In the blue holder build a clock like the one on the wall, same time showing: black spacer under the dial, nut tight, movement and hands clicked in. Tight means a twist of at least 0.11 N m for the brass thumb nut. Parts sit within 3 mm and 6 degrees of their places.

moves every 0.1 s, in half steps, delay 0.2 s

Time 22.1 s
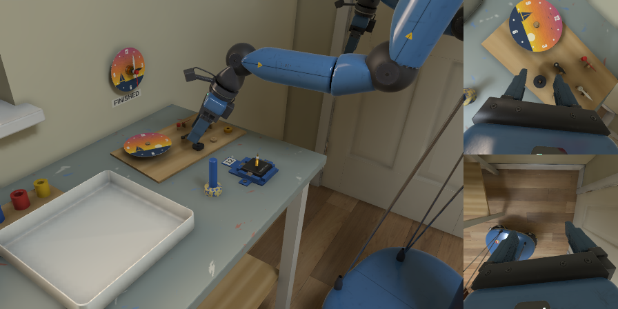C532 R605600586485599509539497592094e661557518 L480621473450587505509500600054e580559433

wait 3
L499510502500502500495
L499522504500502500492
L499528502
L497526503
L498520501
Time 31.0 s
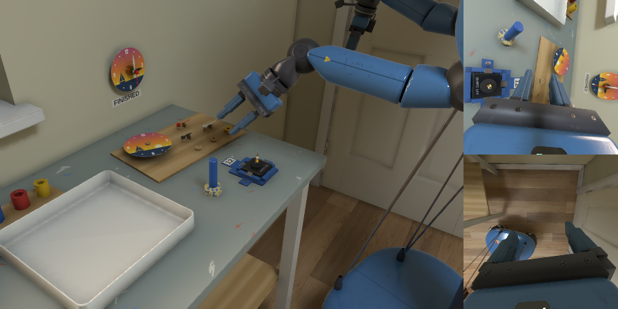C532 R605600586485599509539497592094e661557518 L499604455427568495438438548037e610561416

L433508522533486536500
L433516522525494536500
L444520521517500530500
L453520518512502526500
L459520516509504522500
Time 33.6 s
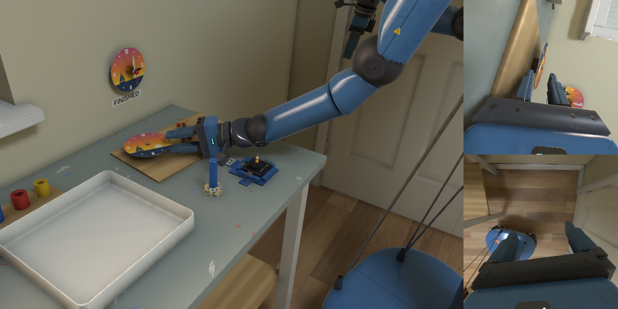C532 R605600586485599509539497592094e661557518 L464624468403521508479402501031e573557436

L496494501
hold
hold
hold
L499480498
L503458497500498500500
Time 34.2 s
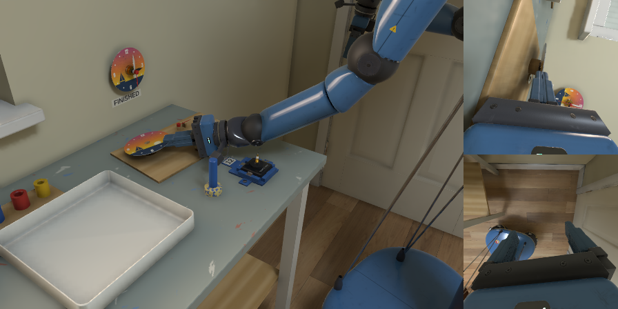C532 R605600586485599509539497592094e661557518 L462623468403521508479402501000e571557436

L526442495500494500500
L552434491500490500500
L580436487500484500500
L601442481500476500500
L614452477500472500500
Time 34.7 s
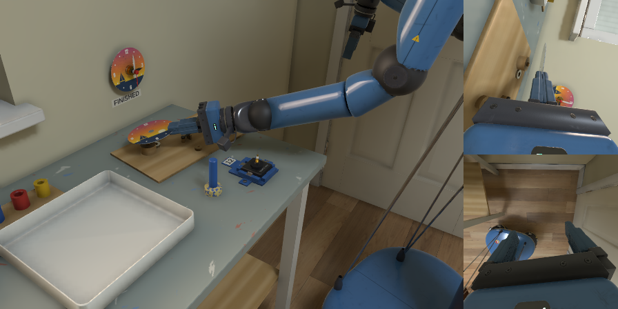C532 R605600586485599509539497592094e661557518 L470610466402521503479402500000e591561427

L618462476501472502500
L622478475499472502500
L624496476499470502500
L624512476501470502500
L622526475501472502500
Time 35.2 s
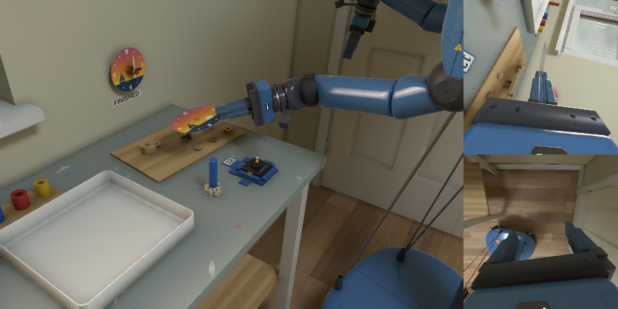C532 R605600586485599509539497592094e661557518 L499601461404522481479402495000e605561416

L604538478499476502500
L580546483499480502500
L547544490500486500500
L520538496
L506524498
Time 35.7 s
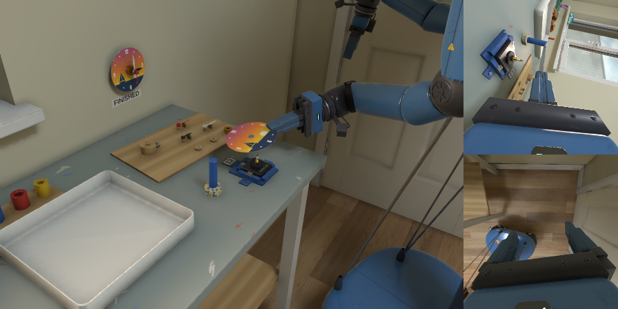C532 R605600586485599509539497592094e661557518 L528609456411521460481402491000e602561411

hold
L500500500
hold
hold
hold
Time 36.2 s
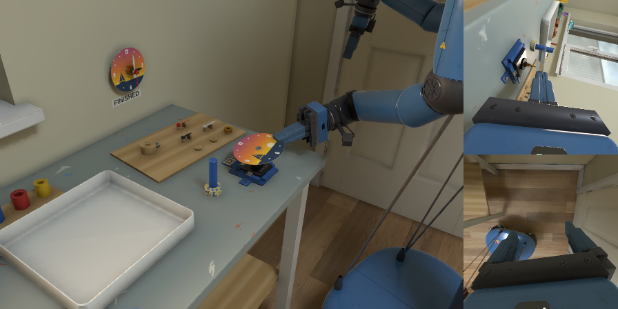C532 R605600586485599509539497592094e661557518 L531614455412521457481402490000e601561414

hold
L498510501499498502500
L498522499
L498526499
L500526500
L500524500
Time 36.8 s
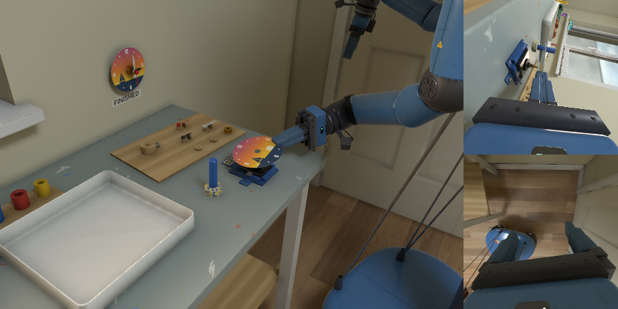C532 R605600586485599509539497592094e661557518 L530617455412520456482402491000e600562416

L500522500
L500518500
L500512500
L500506500
hold
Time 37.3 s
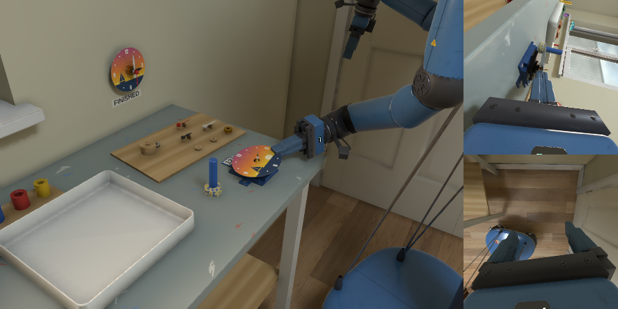C532 R605600586485599509539497592094e661557518 L530623455412520456482402491000e599562420

hold
L502504499500500500530
L502508499
L500504500
hold
hold
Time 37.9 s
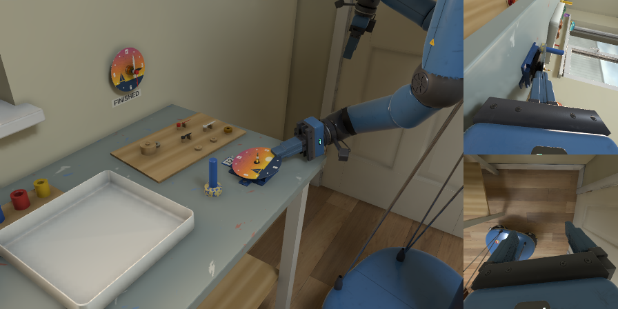C532 R605600586485599509539497592094e661557518 L530624455412520456482402491000e599562422

hold
hold
L500500500
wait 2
L517500508
L532494516
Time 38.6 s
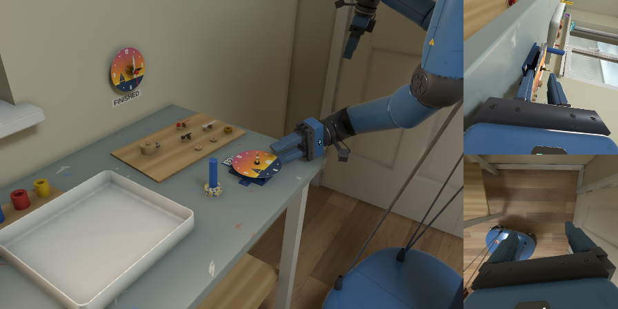C532 R605600586485599509539497592094e661557518 L530625455412520456482402491030e599562422

L532472516
L522450510503500495500
L509448504508506485500
L498456501514512475500
L494470500518516470500
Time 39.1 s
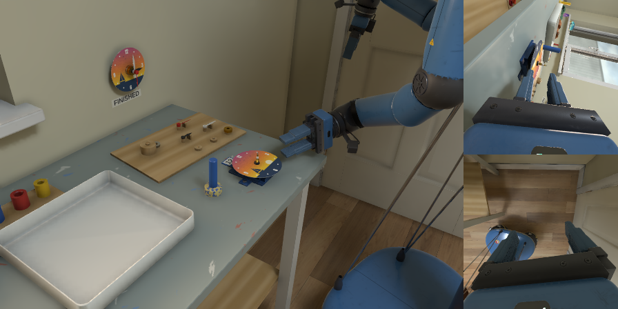C532 R605600586485599509539497592094e661557518 L536619459413522457480402490030e599562418

L492480500520518469500
L492482502520518469500
L495482504520518467500
L497482503520518467500
L497482503520518467500
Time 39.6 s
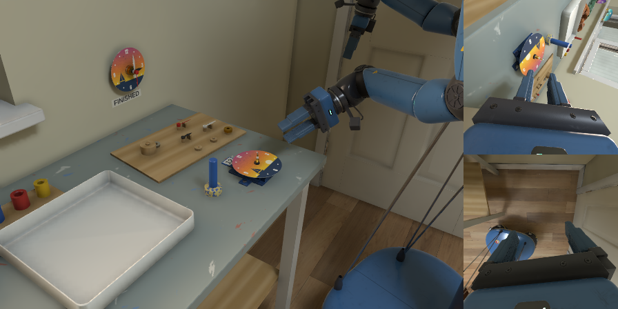C532 R605600586485599509539497592094e661557518 L535611459418552475452415479030e605559400

L497482503520520469500
L499482502520520469500
L498480501520518467500
L499480502520518467500
L499482504517516472500
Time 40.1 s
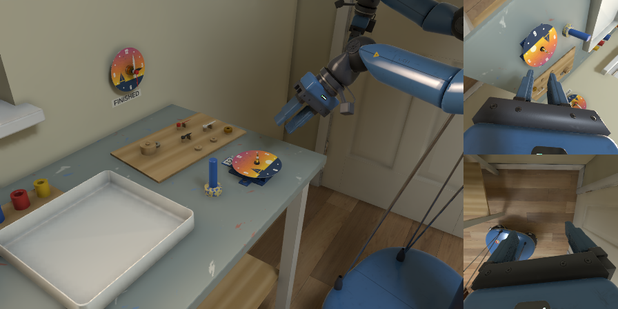C532 R605600586485599509539497592094e661557518 L534606460437577501425439476030e619555395

L499484504514514477500
L499488502511510482500
L500492500507506490500
L500496500503504495500
hold
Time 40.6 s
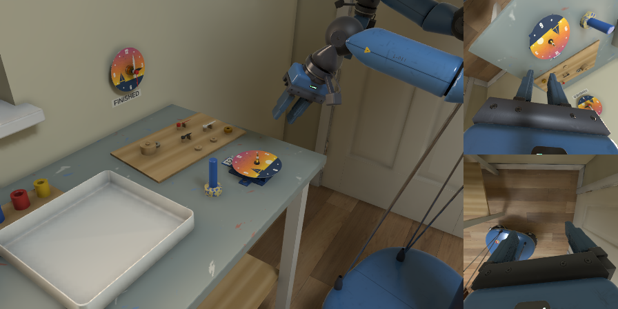C532 R605600586485599509539497592094e661557518 L534601460458589521410462480030e626556406

hold
hold
B500502498
B499507494
L500500500 B497515488
B495524482
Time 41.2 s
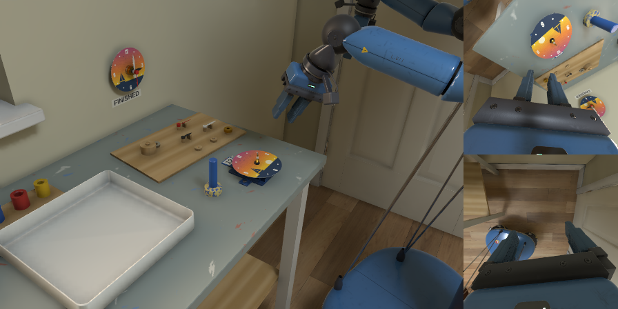C532 R605600586485599509539497592094e661557518 L534601460461589523408465481030e625556407

B494532476
B494538471
B493543466
B493547463
B493550461
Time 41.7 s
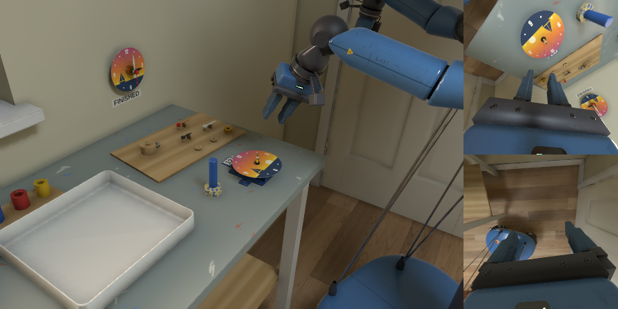C532 R607600578486598510546497589094e658557506 L527601458462589526407464488030e614556398

B492551460
B492551460
B492550461
B493547463
B493543466
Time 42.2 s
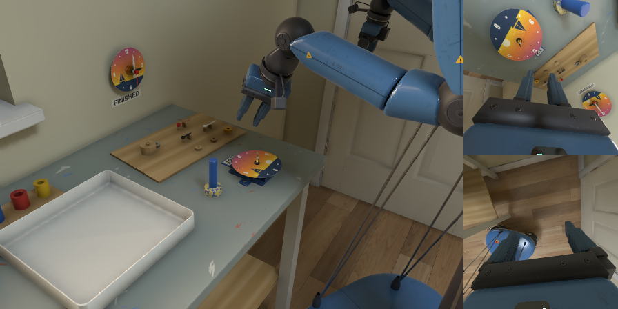C532 R609600562488599512559497581094e648557483 L512601456467589531407465502030e589556383

B494539469
B495533474
B495526479
B496518485
B498511492
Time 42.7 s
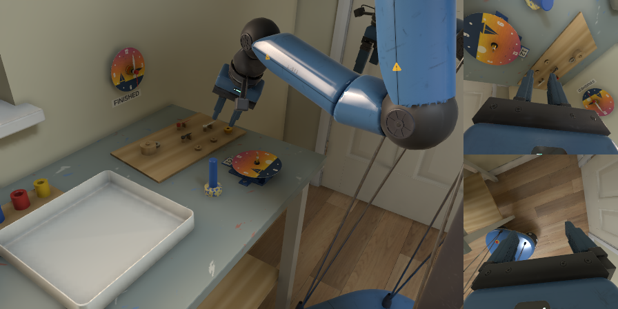C532 R609600549490599514568497573094e638557466 L499601456471589535407465514030e566556374

hold
hold
hold
hold
hold
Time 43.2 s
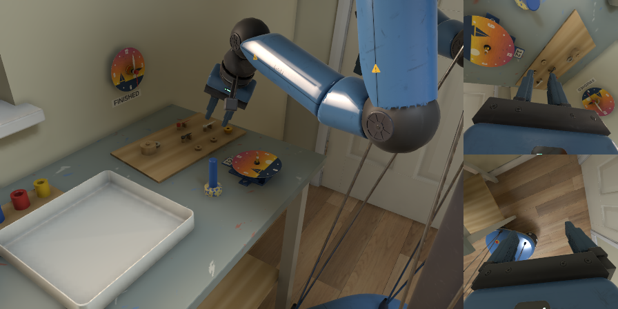C532 R608600546490599514570497571094e635557462 L496601456472589536408465516030e561556372

hold
L480500510500502503503
L460500524498504504509
L438502538498506507500
L420506550499508508515
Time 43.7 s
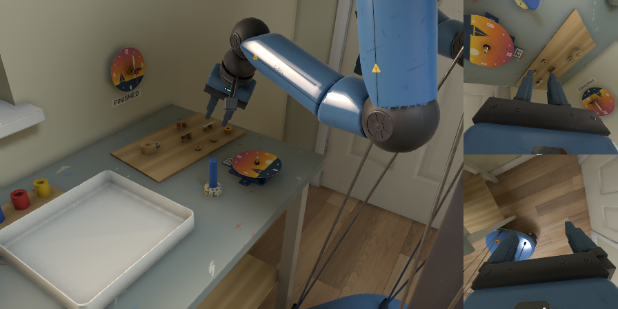C532 R608600546490598514570497571094e635557462 L494601457471589536408464517030e560557374

L403512558499508506500
L399520559500508497507
L405532554505510483500
L418544544509508470500
L438550528512506460500
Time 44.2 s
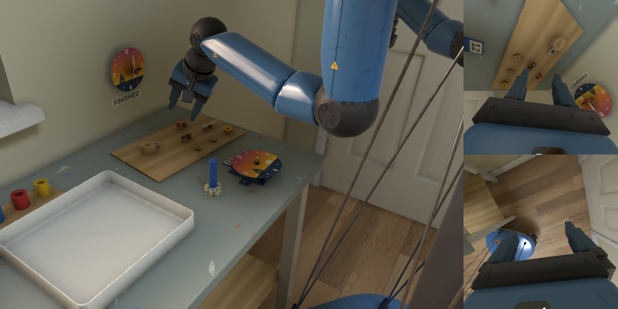C532 R608600546490599514570497571094e635557462 L472604471471588537411461524048e546562393

L458548518511504459500
L470542511509504463500
L478536507507502469500
L485532504504502479500
L493530501501500489500
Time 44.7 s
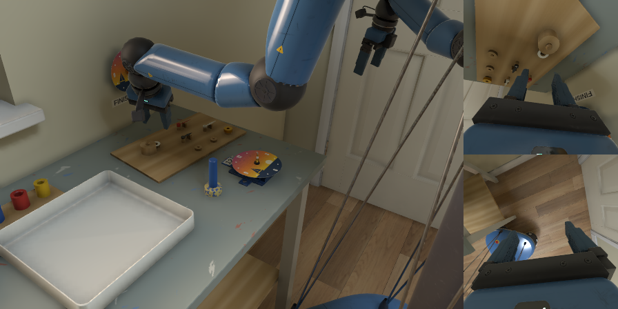C532 R608600546490599514570497571094e635557462 L455618479507588547404493527048e518557411

L500518500
L502504499500500500500
hold
hold
L500500500
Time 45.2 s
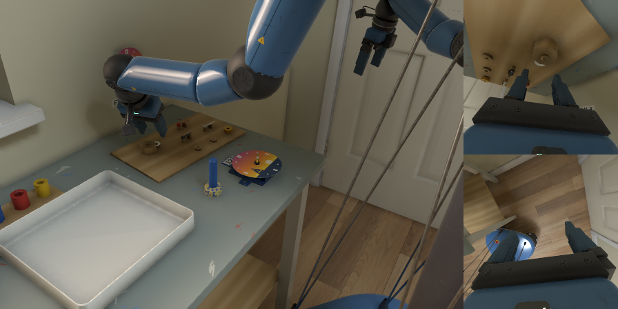C532 R608600546490599514570497571094e635557462 L454623479514587548404500527048e514556413

hold
hold
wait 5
L504510502500500500495
L507522502500500500492
L506528501
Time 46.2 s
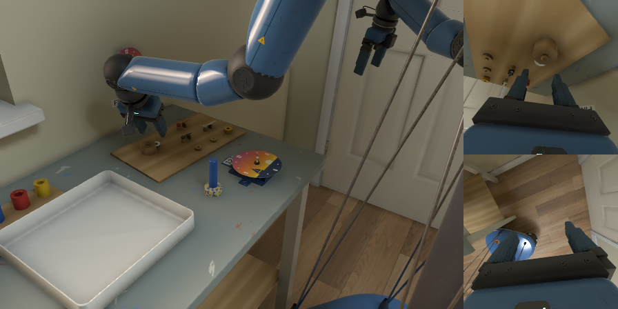C532 R608600546490599514570497571094e635557462 L454623479514587548404500527048e514556413

L504526499
L503520500
L501514502
L500506500
hold
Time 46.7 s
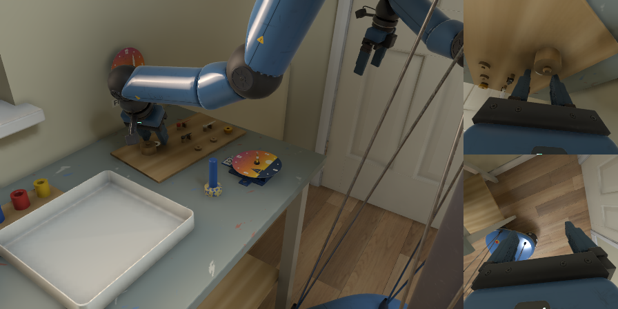C532 R608600546490599514570497571094e635557462 L455629479514587548404500527040e513556413

hold
hold
L500500500500500500469
hold
hold
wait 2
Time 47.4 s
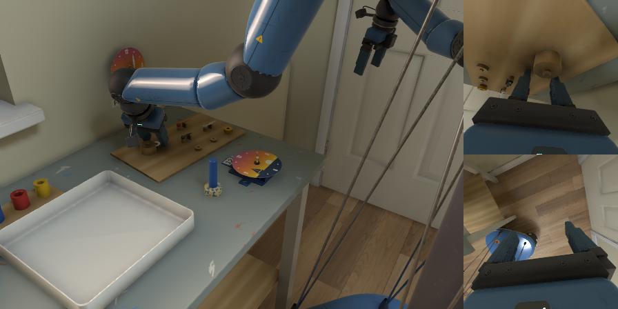C532 R608600546490599514570497571094e635557462 L455630480514587548404500527036e513556413

hold
hold
hold
L502478499
L508458497500498503500
L530446487496490508500
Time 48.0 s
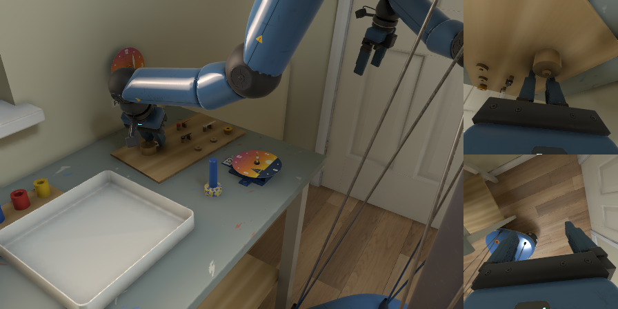C532 R608600546490599514570497571094e635557462 L455630480514587548404500527024e513556413

L554442475494480515500
L575440466493474521500
L589438461493470523500
L596444457493466521500
L601454454498466517500
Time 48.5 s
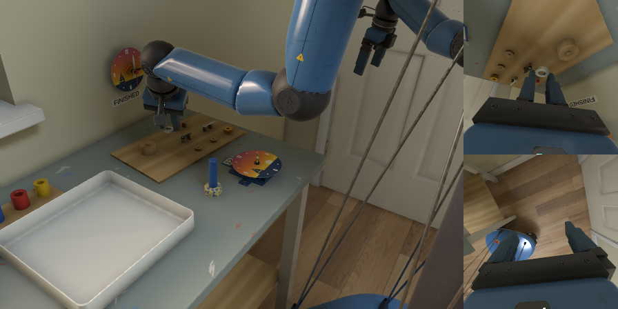C532 R608600546490599514570497571094e635557462 L468614474495589544401488512024e532561403

L607472454503466508500
L612492455509466498500
L615512455513468487500
L613524457515472480500
L600530462517474479500
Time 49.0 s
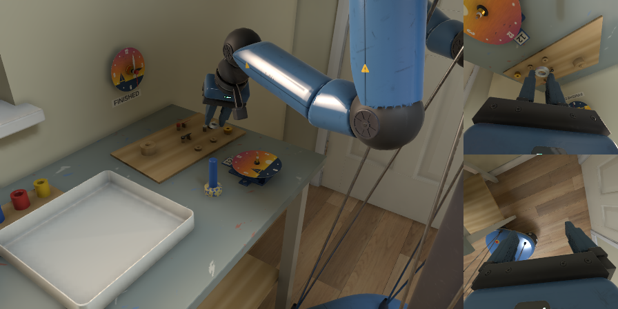C532 R608600546490599514570497571094e635557462 L497606462474588540404481479024e558558376

L582530469514478482500
L555528480509486485500
L528528491504494492500
L510520497
hold
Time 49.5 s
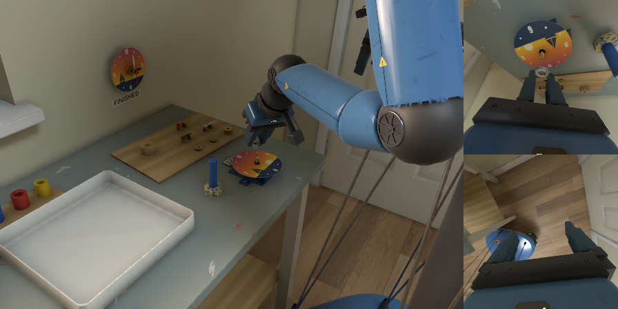C532 R608600546490599514570497571094e635557462 L518614453479586546408499460024e559549353

hold
hold
hold
hold
hold
L498512501502500499500
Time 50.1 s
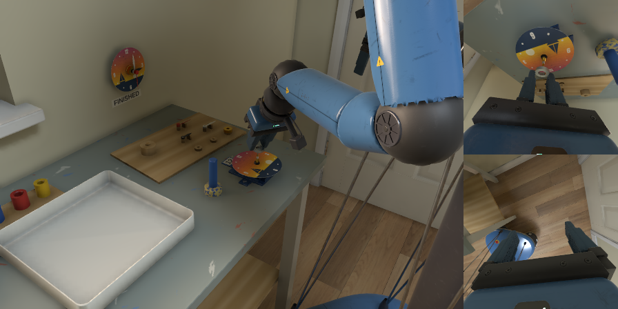C532 R608600546490599514570497571094e635557462 L519616453480587546408500460024e558549353

L498522501
L498526501
L500528500
L500524500
L500520500
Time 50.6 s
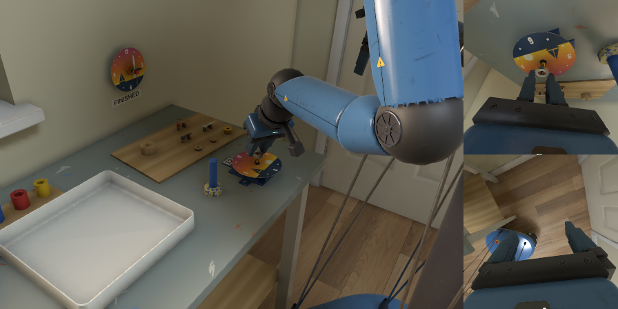C532 R608600546490599514570497571094e635557462 L519621453480586546408500460024e558549354

L500514500
L502510499
hold
hold
hold
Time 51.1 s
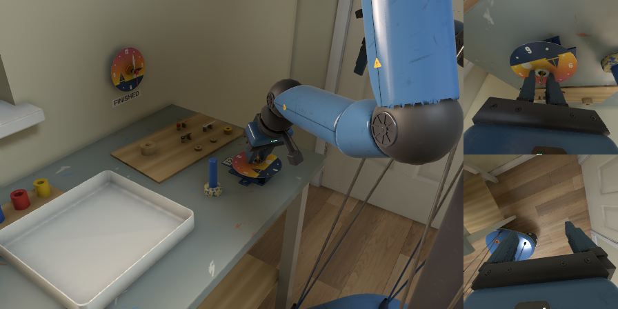C532 R608600546490599514570497571094e635557462 L519625453480586546408500460024e558550355

L500500500500500500514
hold
hold
hold
hold
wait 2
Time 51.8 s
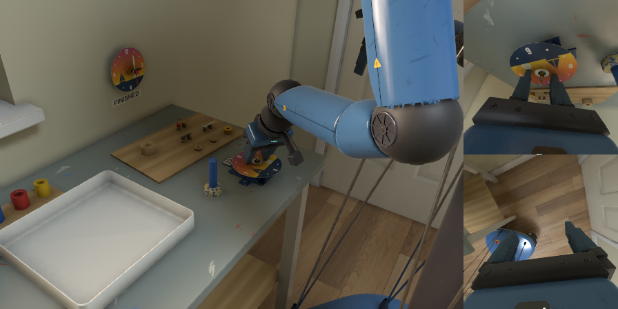C532 R608600546490599514570497571094e635557462 L519625453480586546408500460038e558550355

hold
L500480500
L498460501500500500504
L498442507500494497500
L494432518503482490505
L484442541507460477500
L475460563510442467506
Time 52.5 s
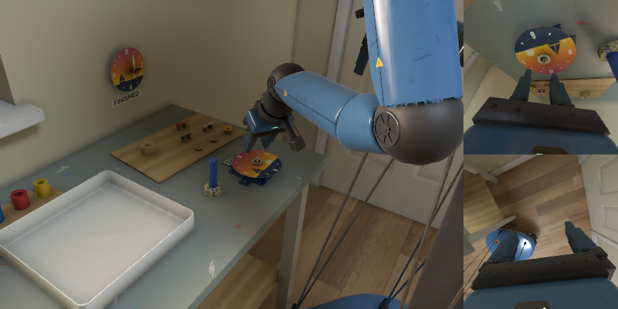C532 R608600546490599514570497571094e635557462 L519615455480587546410502456038e558549354

L471470573510434464500
L473474572509432463500
L474484567503432465500
L475496563497434464500
L479510557491440466500
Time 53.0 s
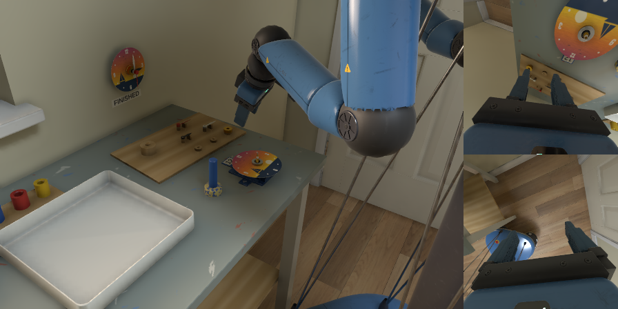C532 R608600546490599514570497571094e635557462 L512606472483589542453530417044e552557370

L480522552487444470500
L481530548482446474500
L483536544479448476500
L485536542477450480500
L485532540476452483500
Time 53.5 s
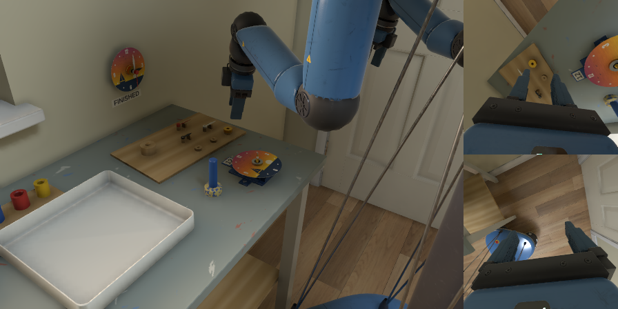C532 R608600546490599514570497571094e635557462 L506611487491597523513524404044e542562397

L487528536479458486500
L489526529483466491500
L494526518491478495500
L496524508496488498500
L498514501499496498500
